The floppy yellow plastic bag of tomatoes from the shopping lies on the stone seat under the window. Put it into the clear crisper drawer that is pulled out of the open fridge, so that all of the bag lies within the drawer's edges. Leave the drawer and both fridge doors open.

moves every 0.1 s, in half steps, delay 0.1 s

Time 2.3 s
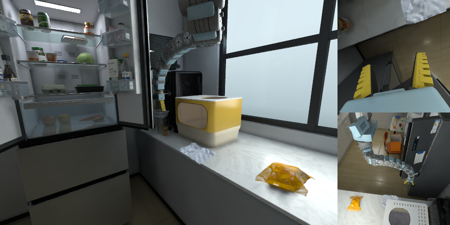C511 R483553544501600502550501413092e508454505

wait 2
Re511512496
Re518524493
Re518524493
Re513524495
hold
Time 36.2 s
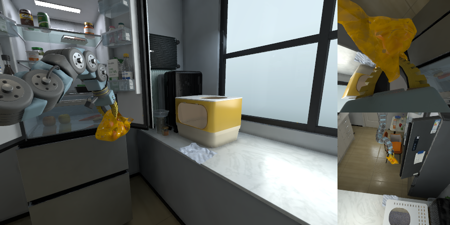C511 R434540425508589544400508503000e423505345

hold
hold
hold
hold
hold
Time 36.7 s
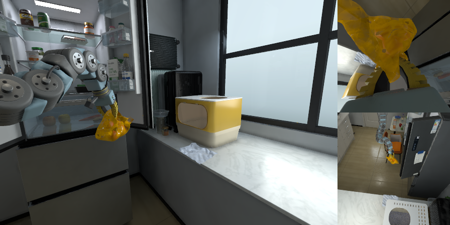C511 R434540425509589544400508503000e423505345

hold
hold
hold
hold
hold
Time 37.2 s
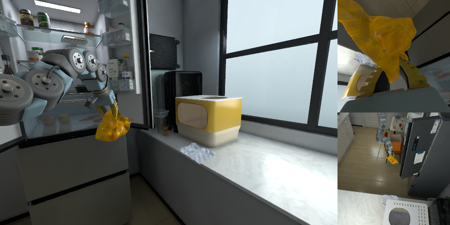C511 R434540425509589544400508503000e423505345

hold
hold
hold
hold
hold
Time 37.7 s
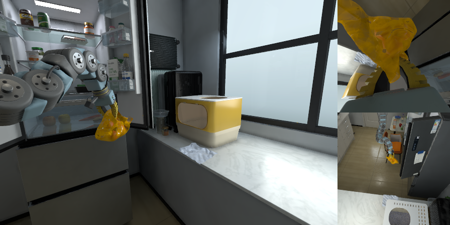C511 R434540425509589544400508503000e423505345

hold
hold
hold
hold
hold
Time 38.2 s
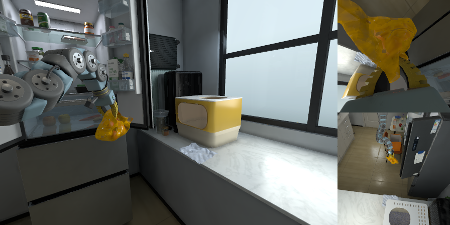C511 R434540425508589544400508503000e423505345

hold
hold
hold
hold
hold
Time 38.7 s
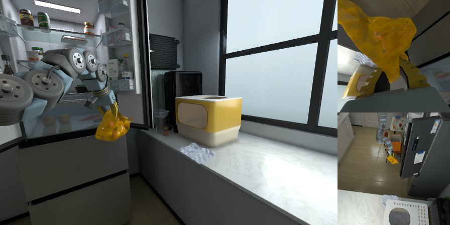C511 R434540425508589544400508503000e423505345

hold
hold
hold
hold
hold
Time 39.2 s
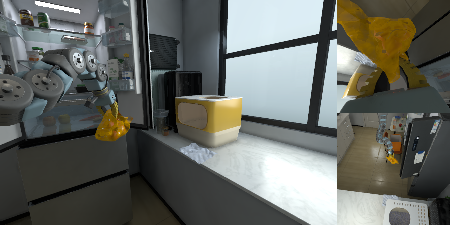C511 R434540425509589544400508503000e423505345

hold
hold
hold
hold
hold
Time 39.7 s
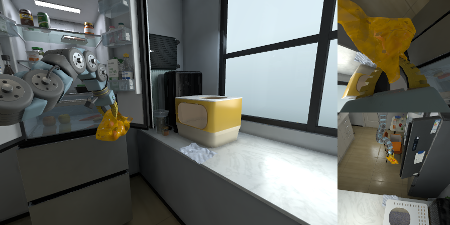C511 R434540425509589544400508503000e423505345

hold
hold
hold
hold
hold
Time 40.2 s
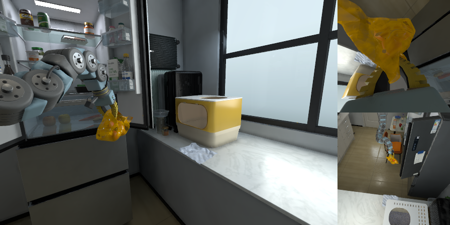C511 R434540425509589544400508503000e423505345

hold
hold
hold
hold
hold
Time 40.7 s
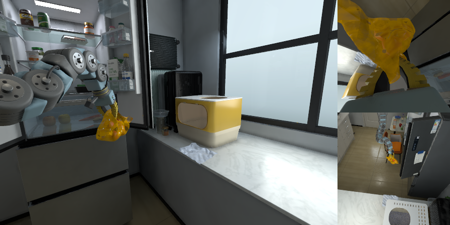C511 R434540425509589544400508503000e423505345

hold
hold
hold
hold
hold
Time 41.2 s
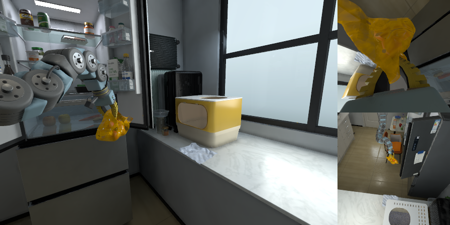C511 R434540425509589544400508503000e423505345

hold
hold
hold
hold
hold
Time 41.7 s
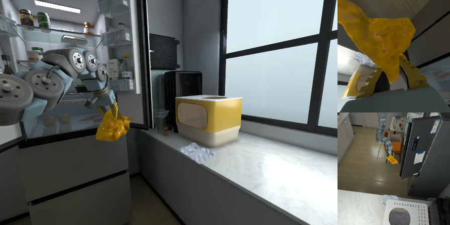C511 R434540425509589544400508503000e423505345

hold
hold
hold
hold
hold
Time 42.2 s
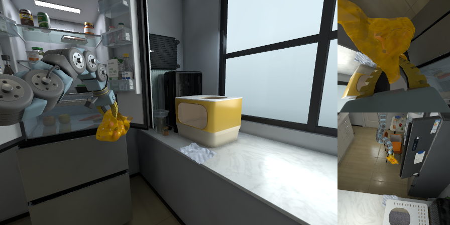C511 R434540425509589544400508503000e423505345

hold
hold
hold
R490482508501502504500e506490506
R476464516504506505500e515478514
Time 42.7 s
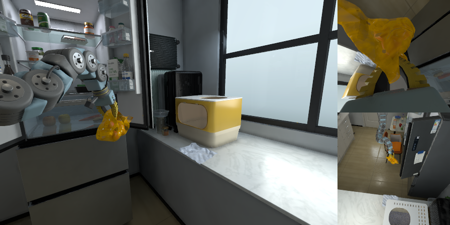C511 R434539425508589544400508503000e423505345

R465448529505508509500e522466522
R455438534504510513500e528456533
R448428539505512515500e530446540
R443424538505514515500e529442547
R443420542506514517500e527438554
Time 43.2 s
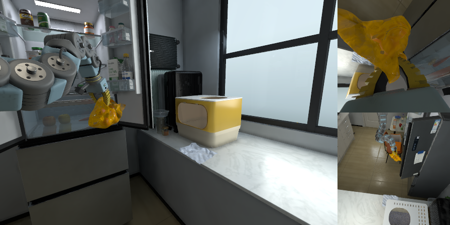C511 R424525432504588547401499512000e429495352

R441420545506512519500e525434557
R441418545506512517500e522428560
R439422546504514518500e514426561
R436426549504514518500e508422561
R433434552504514518500e499422559
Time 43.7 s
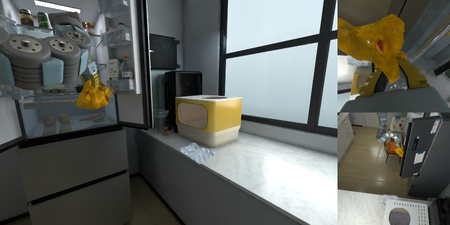C511 R405502445497586551405481526000e434476368

R430440555504514518500
R429446558502514518500
R424454563501514516500e455456568
R424462568499516517500
R424470568499516515500
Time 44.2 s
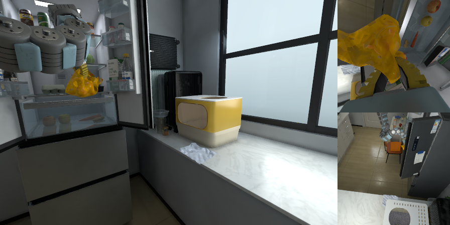C511 R385488461490585552414466538000e426461388

R422478568499514515500
R422488570498514513500
R425494572497516511500
R421494573497516511500
R423496572497516511500e401488546
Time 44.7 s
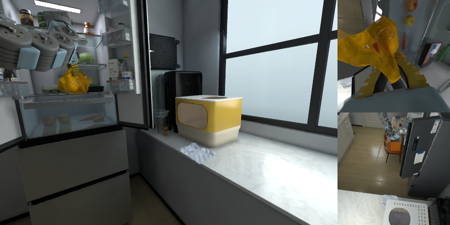C511 R363485480485585550426457551000e403459407

R428504568497516511500e400492542
R438524572498514507500e395504539
R443536557497512505500e409504524
R459542541499512503500
R472558530499512503500
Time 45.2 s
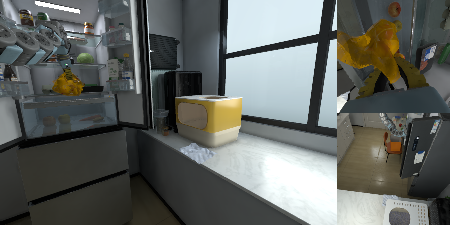C511 R345489496482587547436454562000e375457418

R480572523498510501500
R490584514497508499500
R498586507497508497500
R506588504499508496500
R503586503499506496500
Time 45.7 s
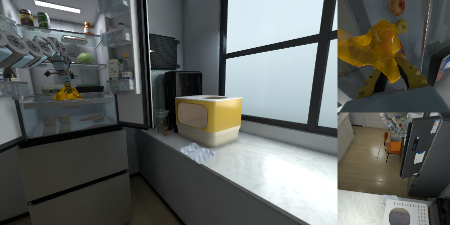C511 R339513502486589543443457570000e363465420

R504590501497506497500
R505586503497506499500
R505580503499506498500
R507568502499504496500
R507552502499504496500
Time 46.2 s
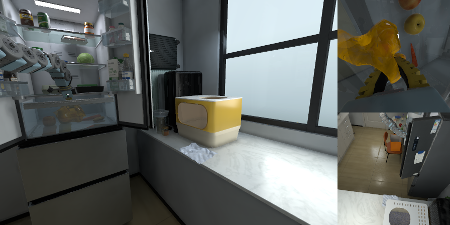C511 R338535502489591540445460574000e356473420

R505534503e483500506
R505514503e492498501
R506504500e499502498
Re503504501
R503500501500500500500
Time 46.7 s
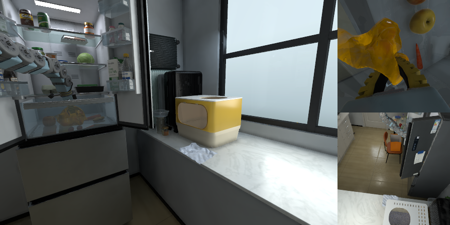C511 R339543502491591540446462575000e352474420

hold
hold
hold
hold
R501500502500500500540
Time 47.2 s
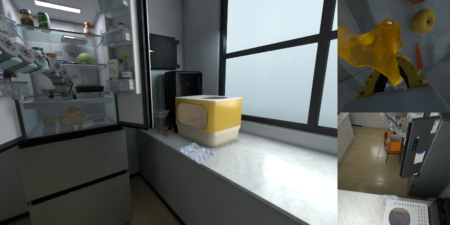C511 R339543502491591540446462575000e352474421

R499500503500500500540
R498498501500500500540
R500498500500500500540
R502500499500500500529
hold
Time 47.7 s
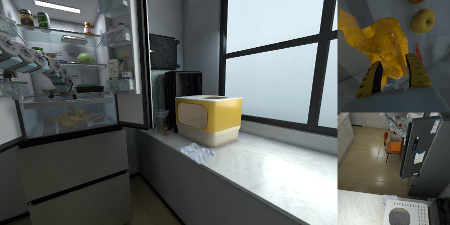C511 R339543502491591540446462575068e352473421

R499496498
R501476497
R503450497
R505426496
R503404497
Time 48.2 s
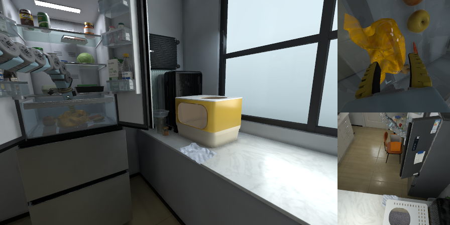C511 R339535502491591540446462575070e354473419

R508400487499500503500
R516402480499500503500
R523406469501500502500
R525408462502500506500
R536422450502498506500
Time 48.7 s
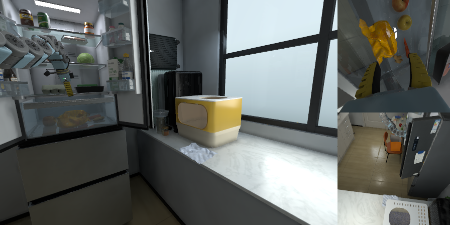C511 R343508496490590543447459574070e365465417

R535434448502498506500
R528454457500498506500
R521470470499498504500e549492494
R513484487e524500502
Re506500504
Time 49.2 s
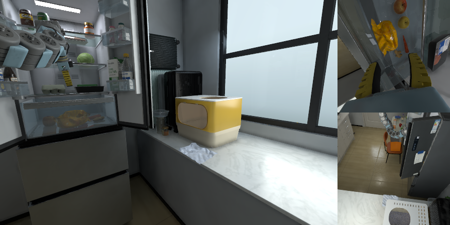C511 R351494485486588546447454572070e386461411

hold
hold
hold
hold
hold
hold
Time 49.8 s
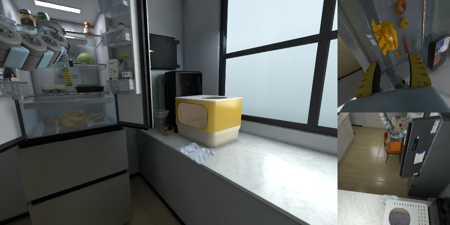C511 R351494485485588545448455572070e386461412

hold
hold
hold
hold
hold
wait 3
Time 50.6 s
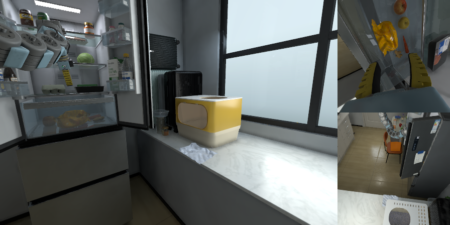C511 R351494485485588545448455572070e386461412

hold
hold
hold
hold
hold
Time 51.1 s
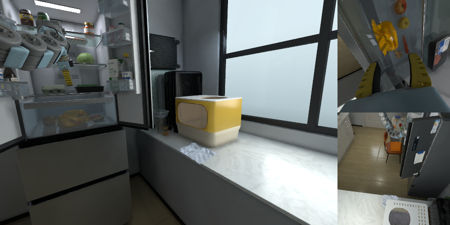C511 R351494485485588545448455572070e386461412

done
